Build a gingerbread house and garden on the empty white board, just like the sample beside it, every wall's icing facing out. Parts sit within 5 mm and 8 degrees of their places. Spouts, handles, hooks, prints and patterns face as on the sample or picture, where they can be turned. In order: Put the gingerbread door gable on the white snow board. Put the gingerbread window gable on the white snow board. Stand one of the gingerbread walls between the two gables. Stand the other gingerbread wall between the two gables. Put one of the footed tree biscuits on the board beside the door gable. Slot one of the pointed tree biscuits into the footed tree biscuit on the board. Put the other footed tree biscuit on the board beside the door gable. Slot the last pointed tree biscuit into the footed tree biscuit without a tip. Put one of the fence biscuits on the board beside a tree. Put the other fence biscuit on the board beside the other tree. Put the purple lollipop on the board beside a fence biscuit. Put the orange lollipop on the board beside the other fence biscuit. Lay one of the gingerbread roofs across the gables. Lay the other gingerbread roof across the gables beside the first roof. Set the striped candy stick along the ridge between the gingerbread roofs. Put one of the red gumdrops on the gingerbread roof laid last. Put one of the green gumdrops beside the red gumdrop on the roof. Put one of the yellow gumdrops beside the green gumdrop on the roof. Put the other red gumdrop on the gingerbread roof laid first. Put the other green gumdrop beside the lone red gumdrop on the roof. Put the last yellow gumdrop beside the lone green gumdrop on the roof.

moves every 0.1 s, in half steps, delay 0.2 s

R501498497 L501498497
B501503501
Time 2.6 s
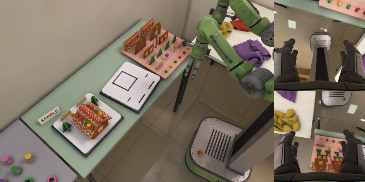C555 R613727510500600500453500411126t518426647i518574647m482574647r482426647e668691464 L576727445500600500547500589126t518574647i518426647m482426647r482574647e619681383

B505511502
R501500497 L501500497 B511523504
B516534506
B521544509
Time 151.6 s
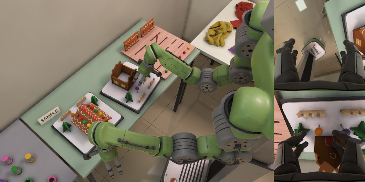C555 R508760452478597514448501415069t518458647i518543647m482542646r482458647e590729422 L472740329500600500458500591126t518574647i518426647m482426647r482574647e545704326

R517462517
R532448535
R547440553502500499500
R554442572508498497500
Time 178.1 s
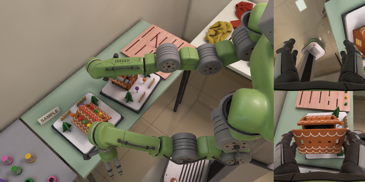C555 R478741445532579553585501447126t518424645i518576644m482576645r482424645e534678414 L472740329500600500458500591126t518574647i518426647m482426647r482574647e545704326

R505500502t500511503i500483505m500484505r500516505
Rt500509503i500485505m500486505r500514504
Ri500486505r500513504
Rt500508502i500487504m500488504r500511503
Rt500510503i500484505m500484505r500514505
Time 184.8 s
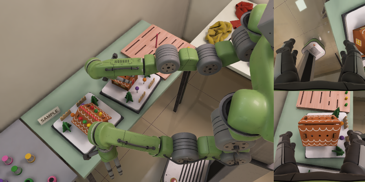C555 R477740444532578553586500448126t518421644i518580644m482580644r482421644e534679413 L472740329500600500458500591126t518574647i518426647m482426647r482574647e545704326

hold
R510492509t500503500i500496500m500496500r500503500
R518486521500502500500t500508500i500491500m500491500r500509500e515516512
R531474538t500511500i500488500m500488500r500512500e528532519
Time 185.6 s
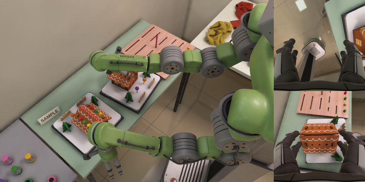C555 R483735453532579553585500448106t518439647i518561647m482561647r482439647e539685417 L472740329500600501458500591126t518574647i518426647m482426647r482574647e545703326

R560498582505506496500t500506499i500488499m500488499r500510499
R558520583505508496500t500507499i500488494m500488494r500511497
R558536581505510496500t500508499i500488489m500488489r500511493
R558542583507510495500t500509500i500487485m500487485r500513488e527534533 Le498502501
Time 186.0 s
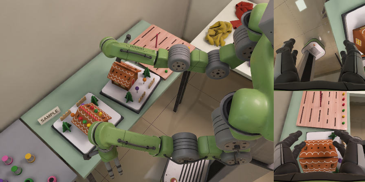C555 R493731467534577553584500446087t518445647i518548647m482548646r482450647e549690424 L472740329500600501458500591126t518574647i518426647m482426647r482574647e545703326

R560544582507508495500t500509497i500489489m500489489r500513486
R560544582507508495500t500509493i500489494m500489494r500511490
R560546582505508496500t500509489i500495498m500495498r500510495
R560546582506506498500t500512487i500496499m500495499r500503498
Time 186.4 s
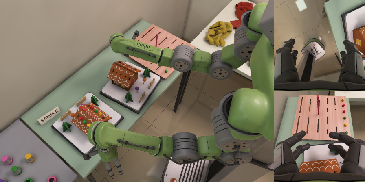C555 R507740486540574554580500440058t518457645i518530632m482531631r482468634e555697431 L472740329500600500458500591126t518574647i518426647m482426647r482574647e545703326

R560546582506504498500t500511491i500497500m500497500r500505500
R559548580t500509495i500497500m500497500r500503500
R557546579502502499500t500506498
R552542571t500495503r500501499
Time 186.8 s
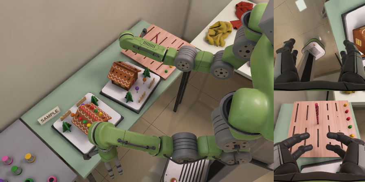C555 R519750503545571554577500436039t518471631i518525631m482525631r482474631e561705437 L472740329500600500458500591126t518574647i518426647m482426647r482574647e545704326

R543536559t500503500r500501500
R532528541
R522520526
R513512512
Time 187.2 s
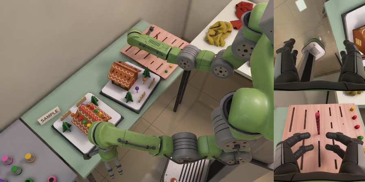C555 R528759517545571554577500436035t518472632i518524631m482524631r482476630e566710443 L472740330500600500458500591126t518574647i518426647m482426647r482574647e545704326

R507508506
hold
hold
hold
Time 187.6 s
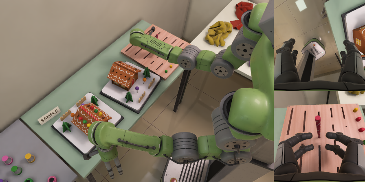C555 R530761520545571554577500436032t518476631i518524631m482524631r482477631e567712444 L472740329500600500458500591126t518574647i518426647m482426647r482574647e545704326

hold
hold
R501498497
R500498496
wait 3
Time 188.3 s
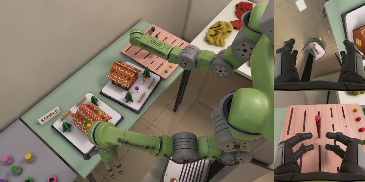C555 R530761520545571554577500436032t518476631i518524631m482524631r482477631e567712444 L472740330500600500458500591126t518574647i518426647m482426647r482574647e545704326

R507510508502500499500t500504500i500495500m500495500r500505500
R514520516
R517522517502500499500t500504500i500495500m500495500r500505500
R513514512t500503500i500495500m500495500r500505500
R507508506t500503500i500495500m500495500r500505500
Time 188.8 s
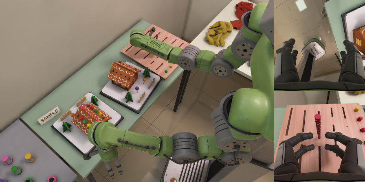C555 R531764521545570555577500436026t518479631i518521631m482521631r482480631e567712445 L472740329500600500458500591126t518574647i518426647m482426647r482574647e545704326

Rt500503500i500495500m500495500r500505500
R502498499t500503500i500495500m500495500r500505500
Rt500504500i500495500m500495500r500505500
Rt500504500i500495500m500495500r500505500
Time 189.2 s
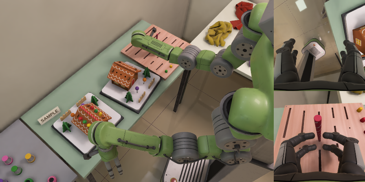C555 R533766523545570555577500436017t518482631i518515631m482515631r482485631e568713446 L472740330500600500458500591126t518574647i518426647m482426647r482574647e545704326

Rt500504500i500495500m500495500r500505500
Rt500504500i500495500m500495500r500505500
Rt500500499i500499500m500495500r500505500
Rt500501499i500498499m500499499r500501499
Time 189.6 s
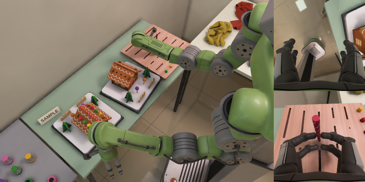C555 R533766523545570555577500436008t518487631i518510631m482510631r482491631e568713446 L472740329500600500458500591126t518574647i518426647m482426647r482574647e545704326

Rt500503497i500495496m500497497r500503497
Rt500505497i500493496m500495496r500505496
hold
Rt500505498i500493497r500505497
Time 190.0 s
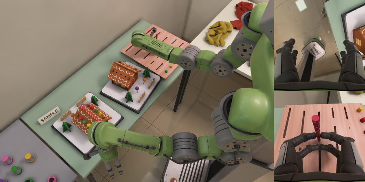C555 R533766523545570555577500436006t518487631i518509631m482507630r482493630e568713446 L472740329500600500458500591126t518574647i518426647m482426647r482574647e545704326

hold
hold
R501494497
R501490497
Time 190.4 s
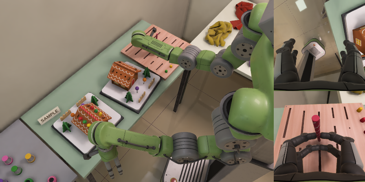C555 R533766523545570555577500436005t518488630i518509631m482506629r482494629e568713446 L472740330500600500458500591126t518574647i518426647m482426647r482574647e545704326

R502484499
R502478499
R502472499
R501468497
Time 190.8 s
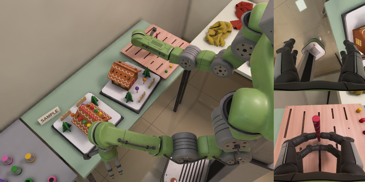C555 R533764523545570555577500436005t518488630i518509631m482506629r482494629e568713445 L472740330500600500458500591126t518574647i518426647m482426647r482574647e545704326

R497466491503504508500
R488466479504508518500
R474466463506514534500
R461466446507520548500
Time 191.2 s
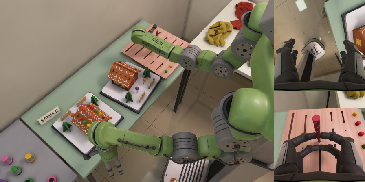C555 R532758523544571555576502435005t518488630i518509631m482506629r482494629e569712445 L472740330500600500458500591126t518574647i518426647m482426647r482574647e545704326

R448466429506528562500
R440466418505532571500
R433464410500536575500
R431464404495536574500
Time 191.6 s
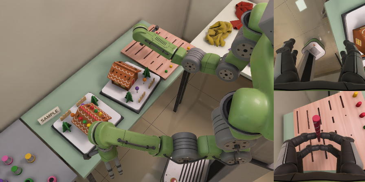C555 R524752512528580554562528427005t518488630i518509631m482506629r482494629e573712439 L472740330500600500458500591126t518574647i518426647m482426647r482574647e545703326

R425462400492538576500
R427464399489538574500
R427462399483538575500
R427464401478538572500
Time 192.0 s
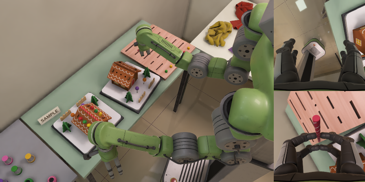C555 R509745493496587550521549416005t518488630i518509631m482506629r482494629e578713431 L472740329500600500458500591126t518574647i518426647m482426647r482574647e545703326

R431466406475536571500
R433470412472534570500
R441476421472530564500
R452484433473524555500
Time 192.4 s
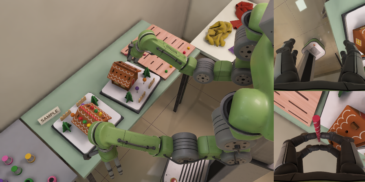C555 R493737473465583544474536410005t518488630i518509631m482506629r482494629e583714425 L472740329500600500458500591126t518574647i518426647m482426647r482574647e545703326

R468496452478516540500e515524488
R479504472486510524500
R491508486492506512500
R497506497498502505500
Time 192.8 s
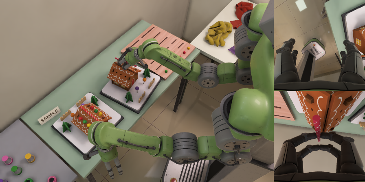C555 R482734459443573538450506414005t518488630i518509631m482506629r482494629e588718421 L472740329500600500458500591126t518574647i518426647m482426647r482574647e545704326

hold
hold
hold
hold
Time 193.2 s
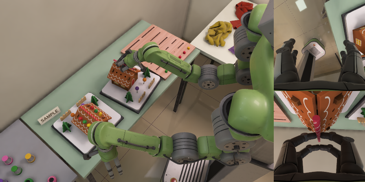C555 R480735457440571537447500415005t518488630i518509631m482506629r482494629e588720420 L472740329500600500458500591126t518574647i518426647m482426647r482574647e545704326

hold
Rt500504499i500492496r500505498
R503500501
hold
hold
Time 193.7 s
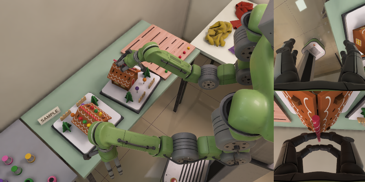C555 R480735457440571537448500415005t518488631i518508631m482506629r482494629e588720420 L472740329500600500458500591126t518574647i518426647m482426647r482574647e545704326

hold
R504506499
R504516499498502501500
R504520499
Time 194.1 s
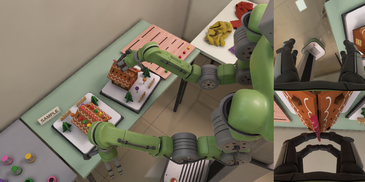C555 R480735457440571537448500415005t518488632i518508631m482506629r482494630e588720420 L472740329500600500458500591126t518574647i518426647m482426647r482574647e545704326

R502516499501502502500
hold
hold
hold
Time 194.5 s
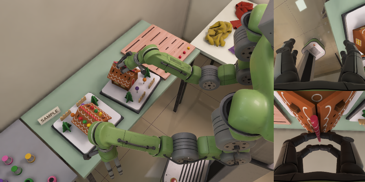C555 R480739457440570538447500415005t518488631i518508631m482506629r482494630e589721420 L472740329500600500458500591126t518574647i518426647m482426647r482574647e545704326

Rt500503498i500495497m500496498r500504498
Rt500501499i500498499m500499499r500501499
Rt500499500i500501500m500501500r500499500
Rt500499500m500501500
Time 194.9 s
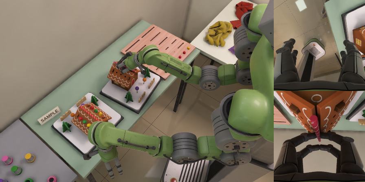C555 R480739457440570538447500415005t518487632i518508631m482506629r482494630e590721420 L472740329500600500458500591126t518574647i518426647m482426647r482574647e545704326

Rt500498500i500502500m500502500r500498500
Rt500497500i500503500m500502500r500497500
Rt500494500i500507500m500507500r500493500
Rt500491500i500512500m500512501r500487501
